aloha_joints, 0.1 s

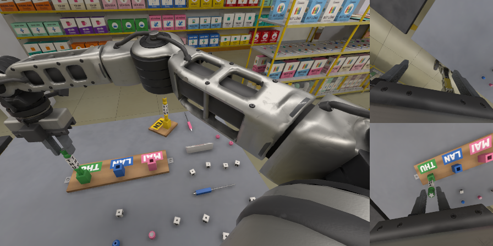R joints 96 -2 -102 54 -77 84 88, 528 27 167, 0 0 -100, -56 -83 0, 25. L joints 99 78 -92 110 -86 95 -147, 385 371 202, 0 0 -100, 0 -100 0, 110. Torso joints 467. Base. Camera 106 -53 499, 59 -48 -65, -63 -78 0
[1.727, 1.354, -1.614, 1.920, -1.501, 1.663, -2.572, 1.00, 1.684, -0.027, -1.777, 0.942, -1.352, 1.472, 1.541, 0.23, 0.467, 0.000, 0.000, 0.000]

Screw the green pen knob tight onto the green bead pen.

[1.727, 1.354, -1.614, 1.920, -1.501, 1.663, -2.572, 1.00, 1.672, -0.021, -1.752, 0.947, -1.378, 1.482, 1.053, 0.23, 0.467, 0.000, 0.000, 0.000]
